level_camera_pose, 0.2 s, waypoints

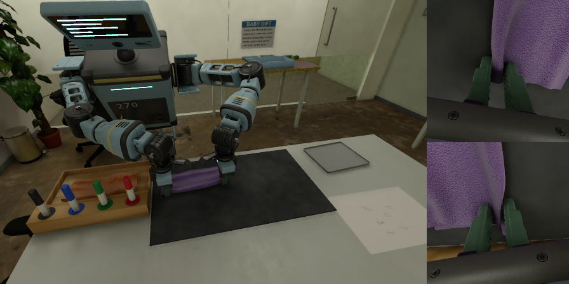R -181 583 562, -3 100 8, 25 9 -96, 16. L 28 583 619, -2 100 9, -26 -9 96, 16. Base. Camera 1351, -1 55 83, 100 2 0
R455646391497600508525509404016 L507646405498600509474491596016 B500500500

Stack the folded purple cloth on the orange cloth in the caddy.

R454646392496599511525512404008 L506646407498599513474487596008
